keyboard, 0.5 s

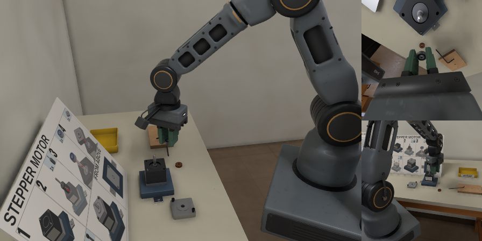R -37 437 716, 0 100 0, -90 0 44, 20. Base. Camera 560, 0 47 88, 100 1 0

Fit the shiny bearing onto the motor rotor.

> a34 r2 s50 e8 x19
